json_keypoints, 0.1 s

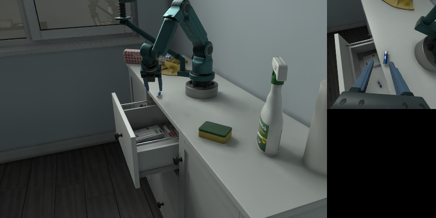R 144 -169 852, -52 -20 -83, -39 92 2, 46. Camera 1092 361 1264, -80 -41 -43, -45 90 -3
{"arm": {"points": [205.9, -144.2, 951.9, 156.8, -198.9, 851.5, 131.1, -138.2, 852.6]}}

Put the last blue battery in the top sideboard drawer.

{"arm": {"points": [195.7, -134.9, 951.1, 142.2, -188.9, 852.6, 119.6, -127.0, 852.9]}}
